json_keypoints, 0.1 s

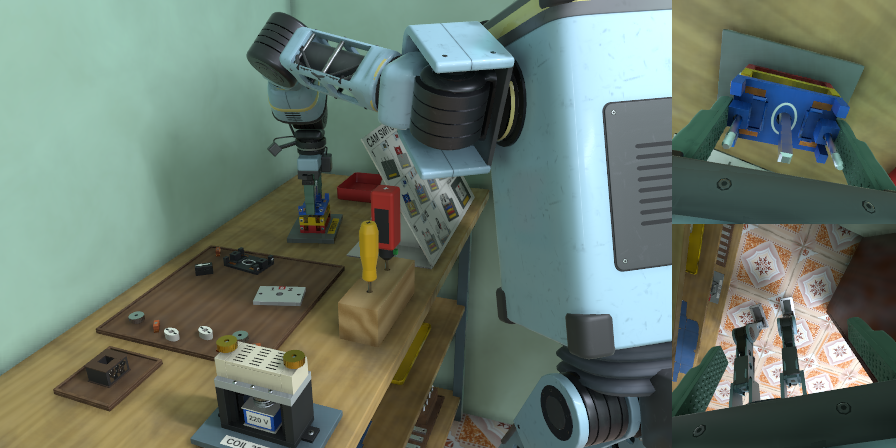R 329 -157 302, 1 0 -100, 0 -100 0, 110. L 560 380 76, 1 1 -100, 95 -31 0, 90. Base. Camera -724 545 572, 91 -15 -39, -18 -98 -4
{"right": {"points": [328.2, -157.2, 421.6, 328.9, -92.2, 301.6, 329.0, -222.2, 301.5]}, "left": {"points": [559.3, 378.8, 196.3, 612.0, 362.6, 76.5, 507.9, 396.8, 76.2]}, "base": [0.0, 0.0, 0.000]}

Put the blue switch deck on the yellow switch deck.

{"right": {"points": [329.5, -156.9, 420.6, 330.0, -91.8, 300.6, 330.0, -221.8, 300.6]}, "left": {"points": [559.6, 379.3, 192.5, 610.2, 363.8, 72.6, 510.2, 396.4, 72.3]}, "base": [-0.1, 0.0, 0.000]}
